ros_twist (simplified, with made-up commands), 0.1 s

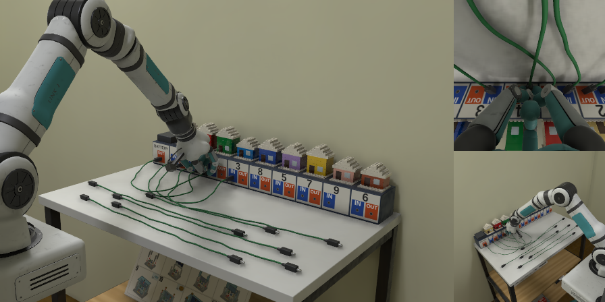R 767 134 33, 55 0 -84, 67 59 44, 17, tips 0 13 126, -13 9 108, 9 7 143, 15 -19 82, -9 -6 143. Base. Camera -357 -831 504, 76 60 -27, 62 -78 2

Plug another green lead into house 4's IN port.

twist: {linear: {x: 0.030, y: 0.000, z: 0.001}, angular: {x: 0.00, y: 0.00, z: 0.00}}
gripper: {position: 0.023}
thumb: {thumb_x: 0.000, thumb_y: 0.000, thumb_z: 0.000}
index: {index_x: 0.000, index_y: 0.000, index_z: 0.000}
middle: {middle_x: 0.000, middle_y: 0.000, middle_z: 0.000}
ring: {ring_x: 0.000, ring_y: 0.000, ring_z: 0.000}
little: {little_x: 0.000, little_y: 0.000, little_z: 0.000}
cmd_vel: {linear: {x: 0.000, y: 0.000}, angular: {z: 0.00}}
